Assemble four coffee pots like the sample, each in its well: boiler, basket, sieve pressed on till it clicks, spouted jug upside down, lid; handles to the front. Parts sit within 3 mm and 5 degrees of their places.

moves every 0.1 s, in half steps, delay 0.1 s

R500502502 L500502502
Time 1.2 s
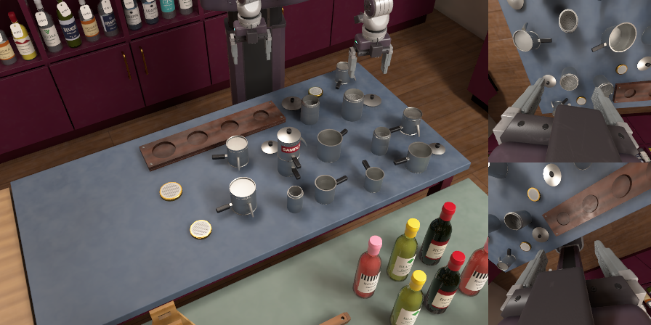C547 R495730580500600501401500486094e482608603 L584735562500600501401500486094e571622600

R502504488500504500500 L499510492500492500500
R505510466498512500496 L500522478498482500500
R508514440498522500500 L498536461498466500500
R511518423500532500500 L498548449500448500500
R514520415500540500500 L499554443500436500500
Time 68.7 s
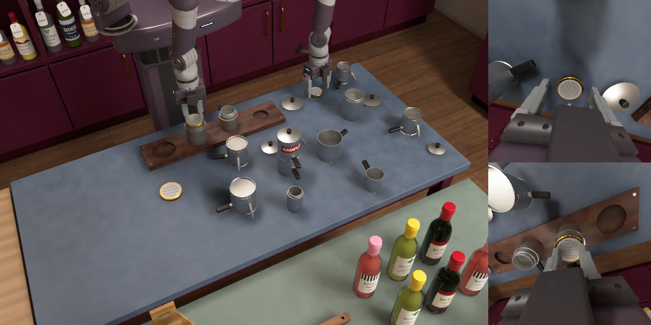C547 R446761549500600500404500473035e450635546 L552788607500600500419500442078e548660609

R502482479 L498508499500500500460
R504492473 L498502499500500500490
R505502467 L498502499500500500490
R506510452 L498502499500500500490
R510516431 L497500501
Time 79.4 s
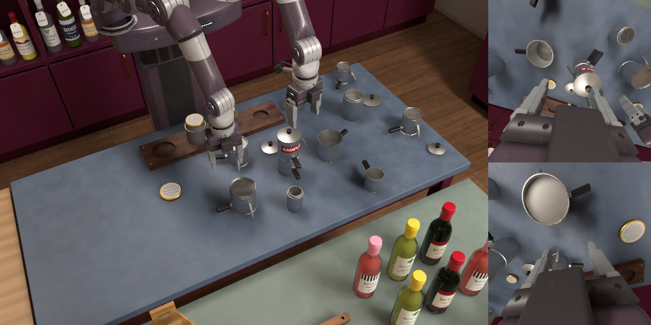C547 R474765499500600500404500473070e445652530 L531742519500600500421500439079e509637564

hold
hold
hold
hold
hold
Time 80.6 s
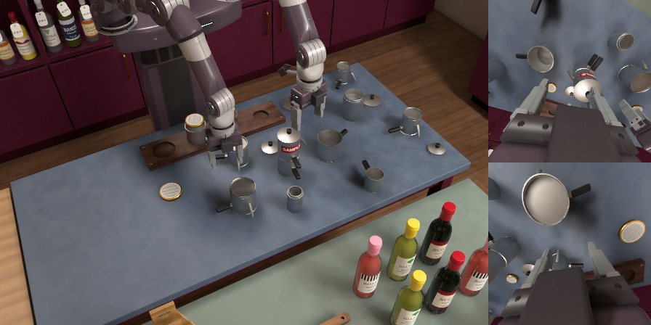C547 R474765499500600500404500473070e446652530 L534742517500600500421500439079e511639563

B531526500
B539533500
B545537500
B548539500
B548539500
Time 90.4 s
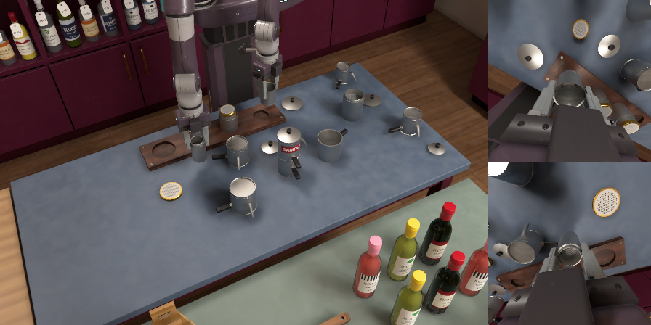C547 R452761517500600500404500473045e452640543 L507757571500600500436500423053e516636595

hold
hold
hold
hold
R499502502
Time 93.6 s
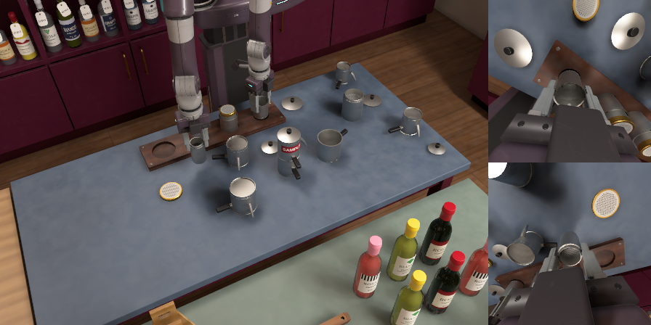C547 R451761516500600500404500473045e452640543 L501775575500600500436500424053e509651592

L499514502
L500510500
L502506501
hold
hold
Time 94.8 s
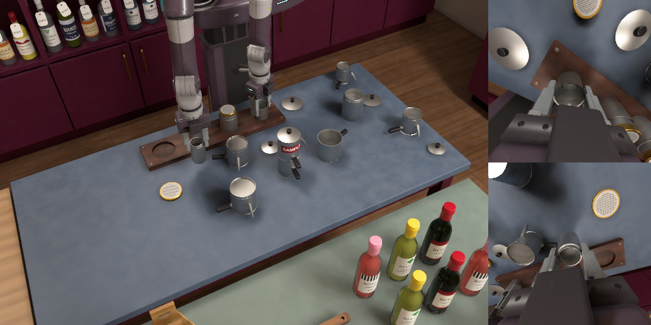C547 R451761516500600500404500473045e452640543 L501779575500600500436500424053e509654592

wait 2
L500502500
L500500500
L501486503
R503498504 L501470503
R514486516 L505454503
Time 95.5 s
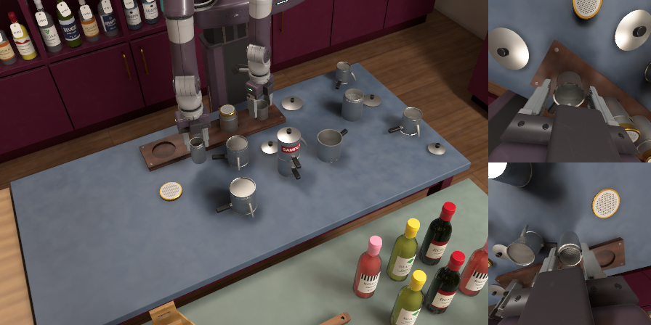C547 R451761516500600500404500473045e452640543 L501777575500600500436500424071e509653592

R528472529 L513446500
R547458548 L535458497500498500500
R563454563 L559476494500496500505
R567462567 L588486490500496500500
R562474564 L608488485500494500504
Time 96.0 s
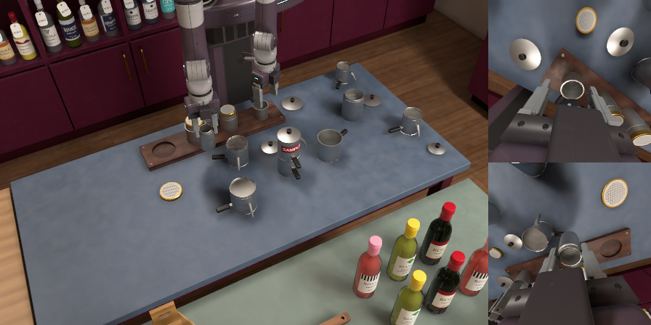C547 R460753525500600500404499473045e459631548 L507767574500600500437500423076e515643593

R547488550501500498500 L618490483500494500500
R534496535 L622490485499492497504
R530500530 L622490485499492497500
R535502538 L623488483501492498503
R551504554 L624490484501490498500
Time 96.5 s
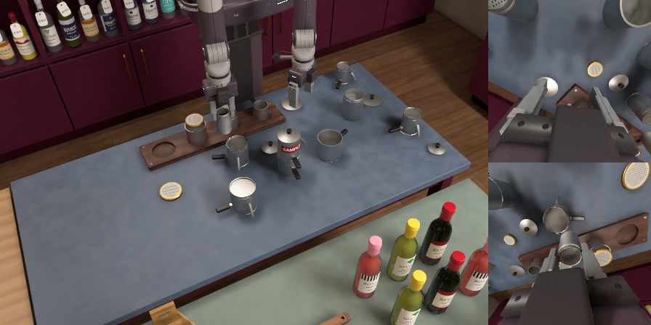C547 R472750537500600500404500474045e468625553 L537763569499600499441499419084e538640590

R568506570 L624494484499490497500
R580508582 L624496484499492497500
R585508589 L624498484501492498500
R582510583 L624500484501490498500
R574510571 L623504483499490497500
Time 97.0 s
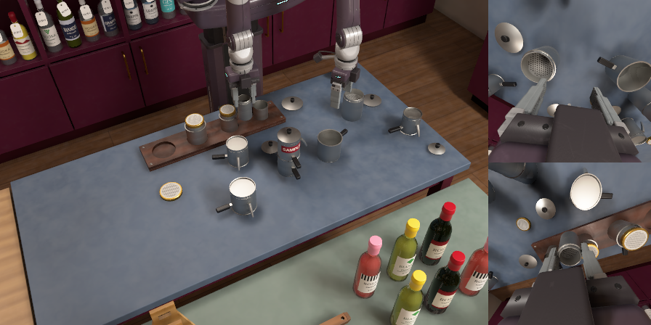C547 R488751553500600500404500474045e487625561 L566761564499600500447499415087e561641592

R556510553 L623508483499490497500
R537510534 L621512482499492497500
R519506516 L621514482499492497500
L618516483499492497500
L610518486501494498500
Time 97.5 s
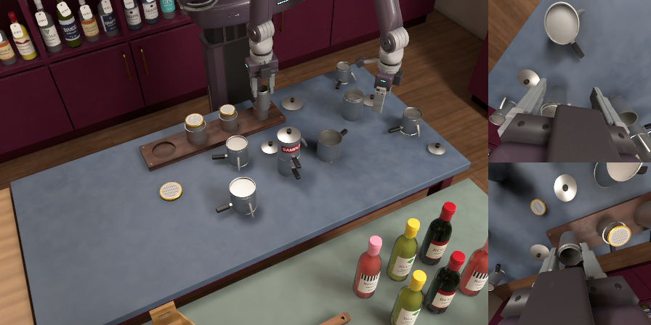C547 R503754567500600500404500474045e499627571 L601763558499600499455499411087e579651595

L596518487501496498500
R499502502 L570514490499496497500
L547510495
L524506496
hold
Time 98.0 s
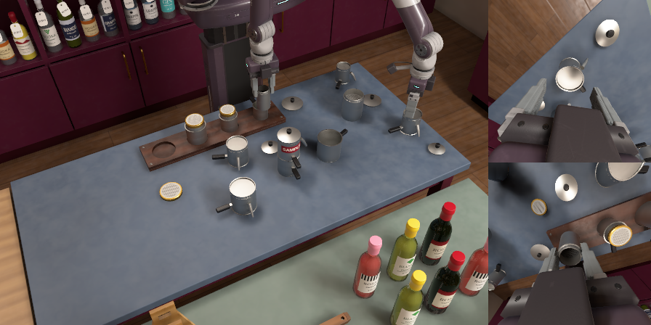C547 R503754567500600500404500474045e499627571 L624766555499600500459499409087e590666597

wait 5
L499500502
hold
L497500501
hold
hold
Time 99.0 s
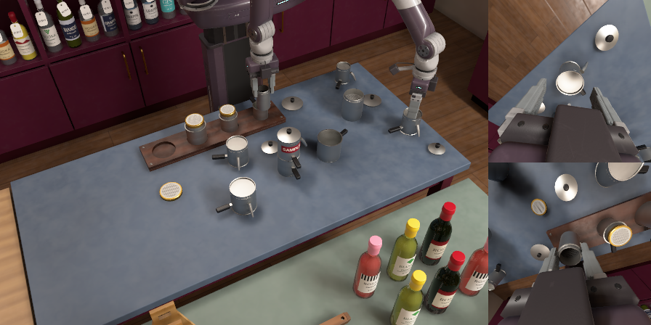C547 R503754567500600500404500474045e499627571 L625767555500600500459499409087e590667597

hold
hold
hold
hold
hold
hold
R497500501
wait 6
R493506519
R488510534
R485512539
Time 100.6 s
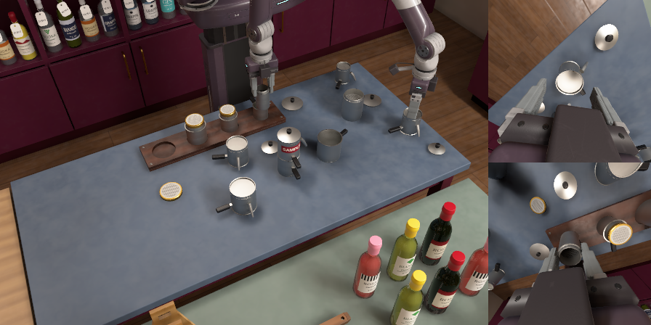C547 R502755569500600500404500474045e500628572 L624767554500600500459499409087e590667597

R486512533
R493512519
R496514507
R497516501
R497516501501500498500
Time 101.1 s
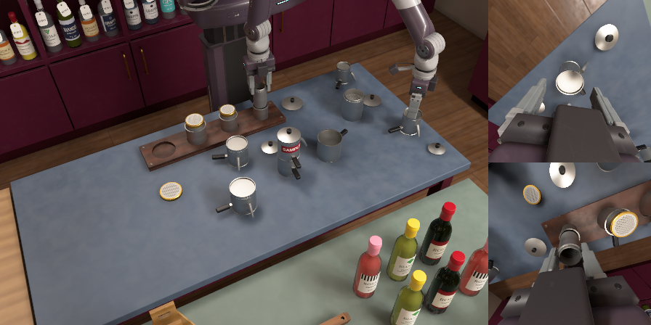C547 R500758575500600500404500474045e502631573 L624767554500600500459499409087e590667597

R499512502
R499508502
hold
hold
R497502501
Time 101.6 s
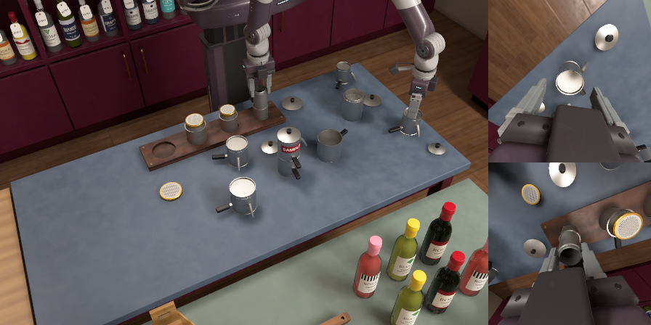C547 R500760575500600500404500474045e503633572 L624767554500600500459499409087e590667597

hold
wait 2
R498516504
R498532504
R499542502
R499544502
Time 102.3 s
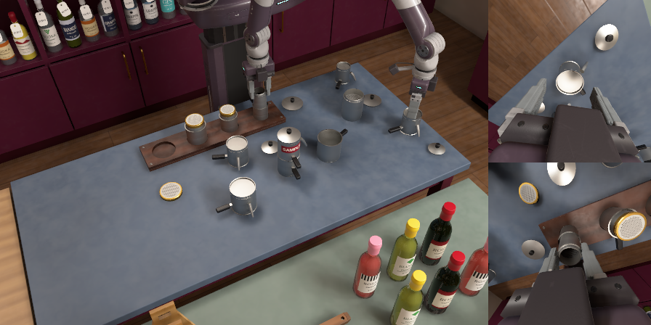C547 R500763575500600500404500474045e504637571 L624767554500600499459499409087e590667597

R497542501
R497532501500500500517
R499518502
hold
hold
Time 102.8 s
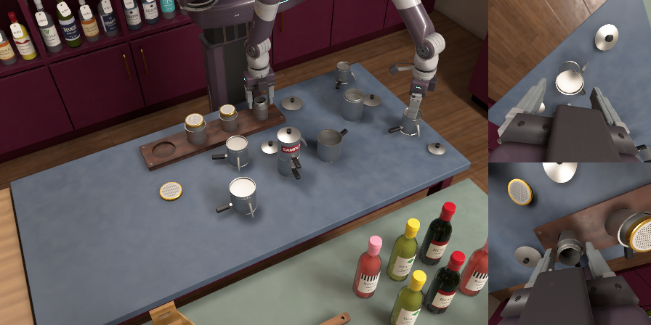C547 R500772575500600501404500474062e507646569 L624767554500600500459499409087e590667597

R497498501
R497484501
R499468502
R504458496
R509456491500502500500
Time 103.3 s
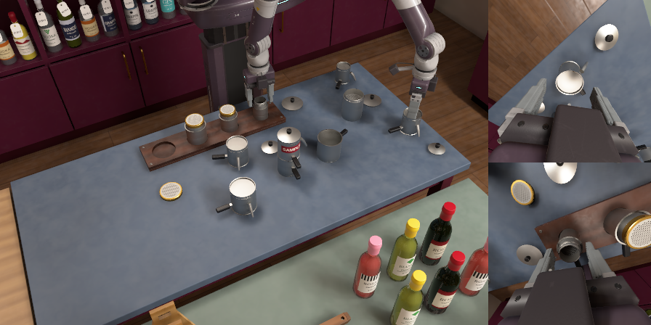C547 R500769575500600500404500474062e506642569 L624767554500600500459499409087e590667597

R515472487
R520492483500504500505
R532506471500506500500
R547514459500510500503
R563534446500514500500
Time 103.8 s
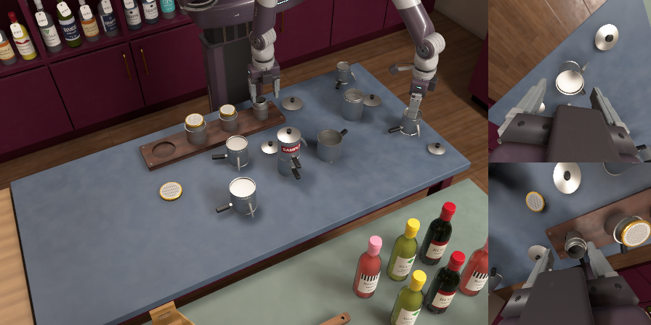C547 R505763570500600500403500476067e504636571 L624767554500600499459499409087e590667597

R571554437498516499500
R568568440498514499500
R559570449501510498500
R543560463499508497500
R529542474
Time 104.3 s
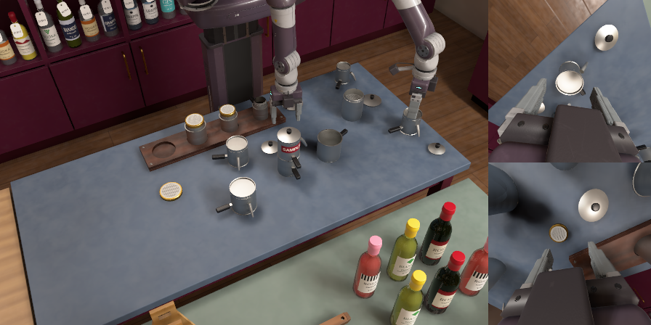C547 R522776555499600501401499488070e510652566 L624767554500600499459499409087e590667597

R515522487498502499500
hold
hold
hold
hold
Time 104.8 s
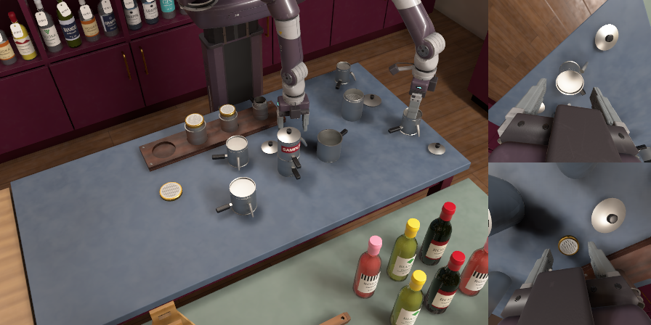C547 R526782551500600500400500491070e511658565 L624767554500600499459499409087e590667597

R500518500
R503534499
R503538499
R502530501498500499460
R499518502498500499460
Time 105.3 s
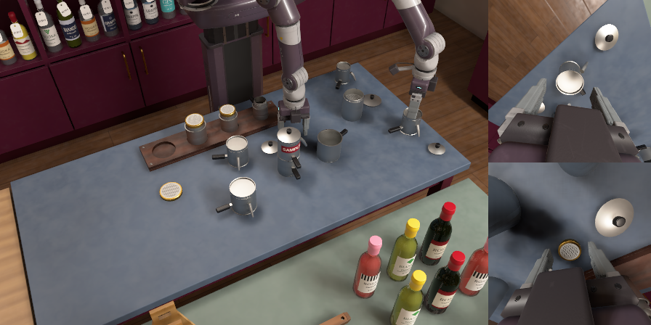C547 R527787551500600500400500491070e512664565 L624767554500600499459499409087e590667597

R497508501500500500460
R500502500501500498490
R500500500501500498490
R497490501500500500490
R495474502
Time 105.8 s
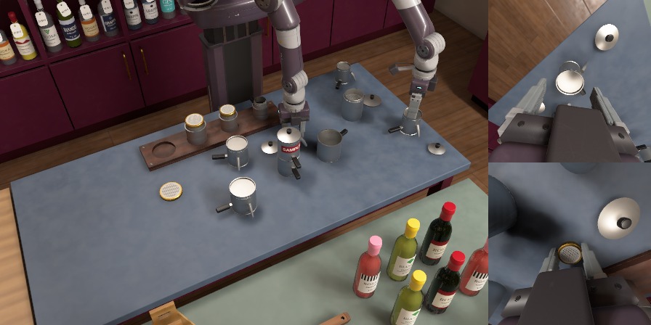C547 R527789551500600500400500491045e512666565 L624767555500600500459499409087e590667597

R484454510
R470442521
R451434531500500500500
R437428536
R432432538
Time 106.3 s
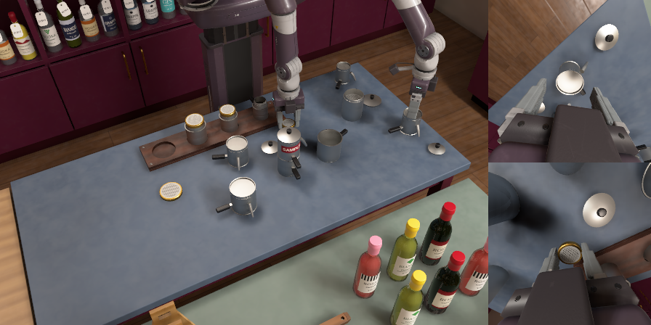C547 R521777555501600500400501491045e509652566 L624767554500600500459499409087e590667597

R436440539
R445456535
R455472527
R467486522
R474496516
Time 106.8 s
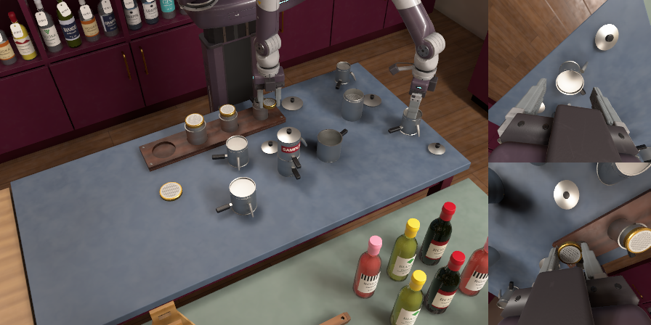C547 R507763563501600500400501491045e502636568 L624767555500600500459499409087e590667597

R474506516
R477512515
R484510510
hold
hold
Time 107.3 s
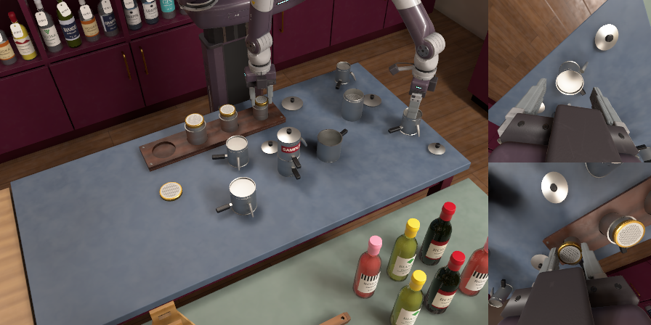C547 R501763567500600500400500491045e501637567 L624767554500600500459499409087e590667597

hold
hold
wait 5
R496506521
R495510538
R494510539
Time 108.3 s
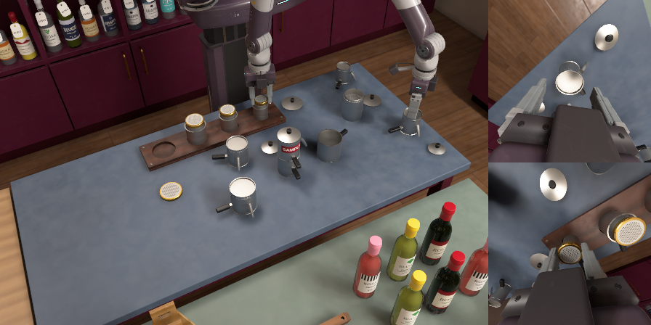C547 R501764569500600500400500491045e501637568 L624767554500600500459499409087e590667597

R494510535
R496512521
R498514508
R497516501
R497516501
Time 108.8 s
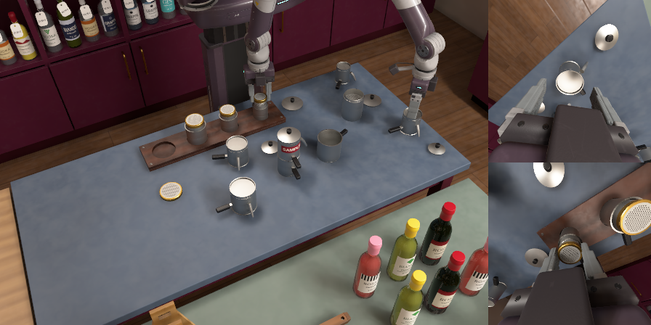C547 R500767575500600500400500491045e505640571 L624767554500600500459499409087e590667597

R499512502
hold
hold
hold
hold
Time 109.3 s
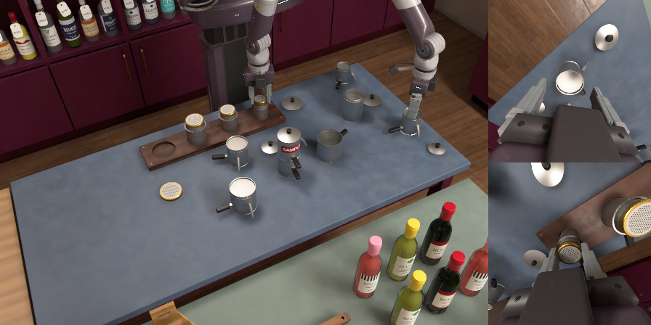C547 R500769575500600500400500491045e506642570 L624767554500600500459499409087e590667597

R497502501500500500512
hold
hold
hold
R499494502
R499482502
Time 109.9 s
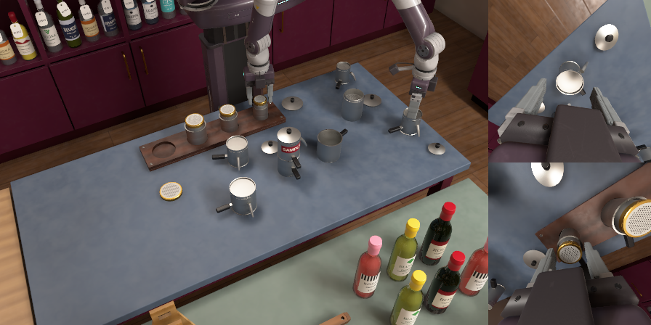C547 R500769575500600500400500491057e505643570 L624767554500600500459499409087e590667597

R499478502
R498486499
R498496499500500500462
hold
R497506501
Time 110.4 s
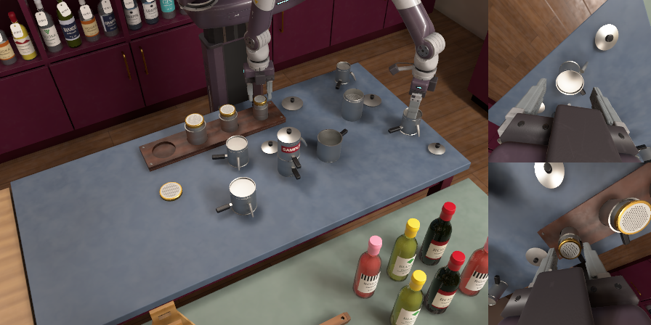C547 R500765575500600500400500491036e504639571 L624767554500600500459499409087e590667597

R497510501
R499514502
R499516502
R498518504
R496524503
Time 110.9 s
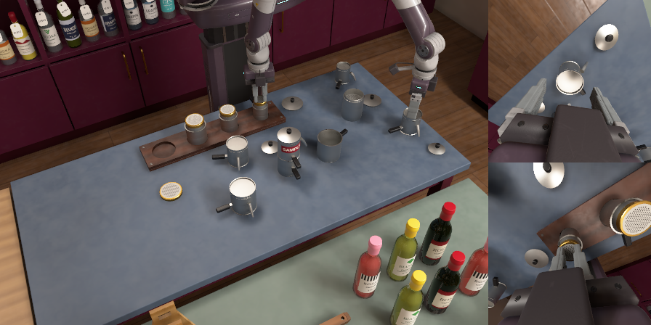C547 R500767575500600500400500491019e505640570 L624767555500600499459499409087e590667597

R496528503
R496530503
R496532503
R498502499
hold
hold
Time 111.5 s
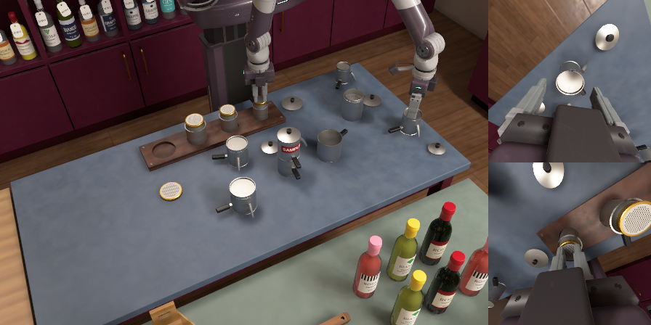C547 R500767575500600500400500491019e505640570 L624767555500600499459499409087e590667597

hold
hold
R498500504 L500522500
R497494505 L502542496501502498500
R498480504 L501548498
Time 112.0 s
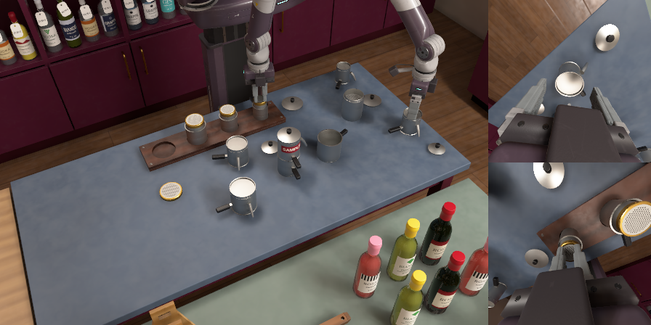C547 R500767575500600500400500491019e505640570 L625770554500600500459500409087e590669597

R504470497500500500507 L498538499500500500460
R517474484500502500500 L497522501500500500460
R535484470500504500530 L499508502498500499460
R557496453500508500500 L499504502498500499490
R573504438500510500535 L499504502500500500490
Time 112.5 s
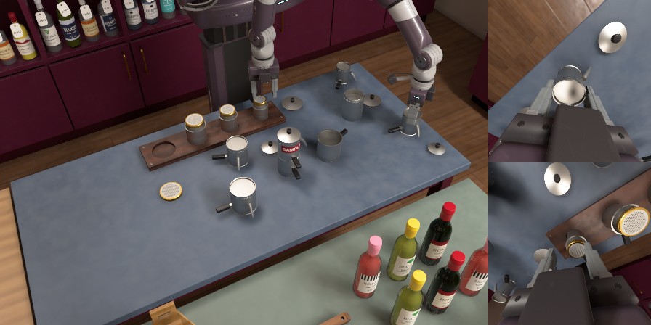C547 R505761570500600500400500493056e503634572 L625776554500600500458500409059e590677597

R586508427500512500500 L499504502500500500490
R590508422498514499508 L499502502
R593508421498516499500 L499490502
R593510421498516499500 L499476502
R593510421499516497500 L499464502
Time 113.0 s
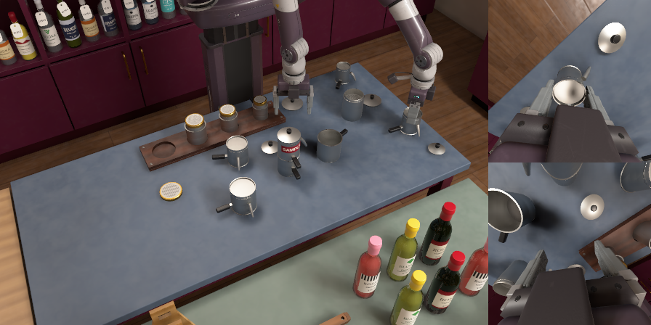C547 R526762552499600500400499504094e508640569 L625775554500600500458500409059e590676597

R590508422499516497500 L497464501
R583508427498514499500 L497478501
R573510438498510499500
R554510453499506497500 L499500502
R536510469499504497500
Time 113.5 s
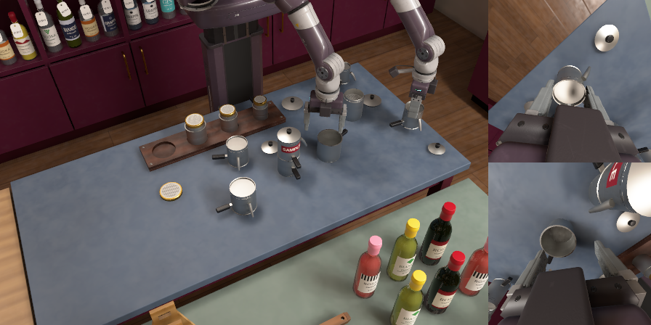C547 R549764532499600500401499517094e513658565 L625769554500600500458500409059e590670597

R519506485
hold
hold
hold
hold
R499526502
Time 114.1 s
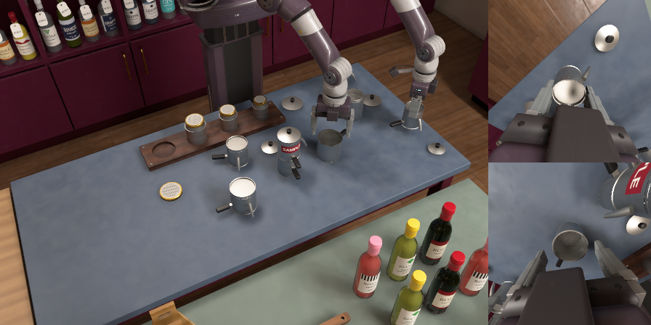C547 R554765528500600500402500519094e513665564 L625769554500600500458500409059e590670597

R498548504498498499500
R498556504
R499546502500500500460
R499528502500500500460
R499510502498500499460
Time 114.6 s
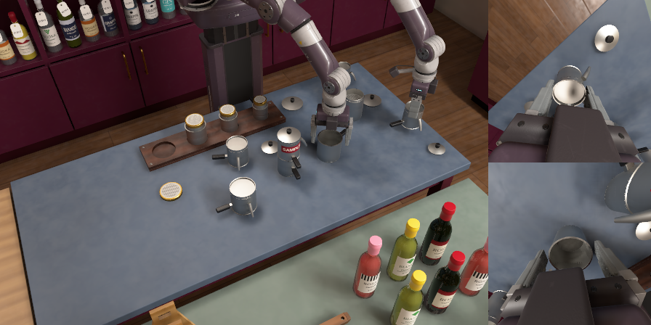C547 R554775528500600500402500518082e513675564 L625769554500600500458500409059e590670597

R496508503498500499490
R496506503500500500490
R496492503500500500490
R496478504
R493466505500498500500
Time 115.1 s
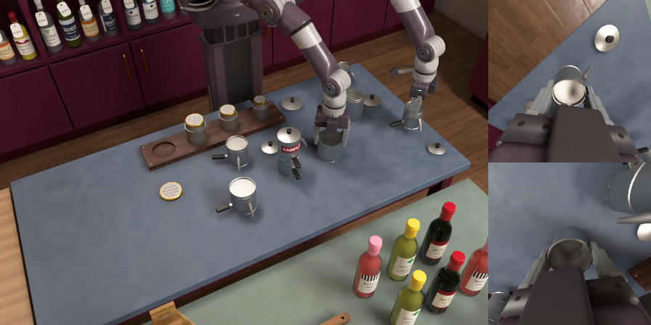C547 R554775528500600500402500518076e514675564 L625769554500600500458500409059e590670597

R485468508500494500500 L496496504
R476474513500492500500 L481484506500506500500
R465478516500488500500 L461468512500512500500
R447476525502478501500 L439448519501520498500
R427470535500468500500 L420436527502528501500
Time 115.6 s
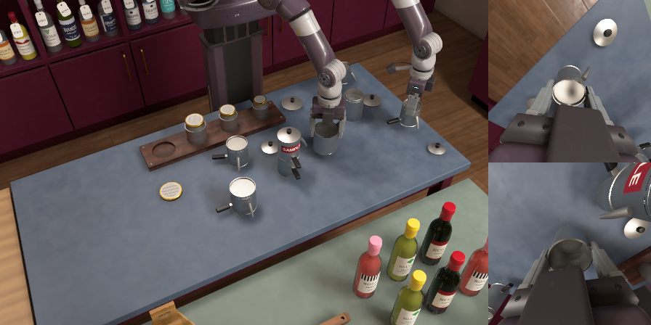C547 R550768530500600499401500512076e513662564 L621765555500600499455500411059e588663597

R409464544500456500500 L404430531502538501500
R399462550501446503500 L395434535502546501500
R394460552501440503500 L387450538502554501500
R394462552501436503500 L379468540502560501500
R394462552501436503500 L375484540502564501500
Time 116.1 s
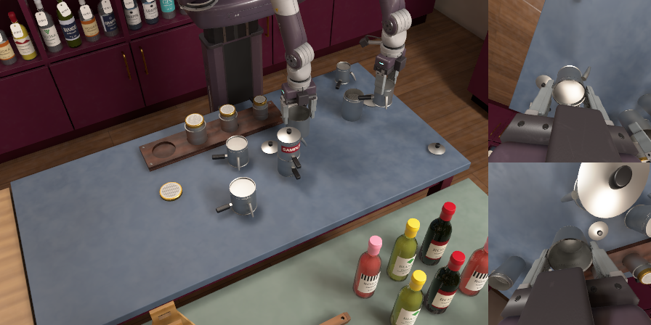C547 R530760540501600499403501476076e504640565 L600750562501600499429500429059e575636599

R396464551501438503500 L373496540503568504500
R405468547501444503500 L372502541503568504500
R417472541501454503500 L374502542502566501500
R437480531501468503500 L374502542500564500500
R455488522499478502500 L375502540501560503500
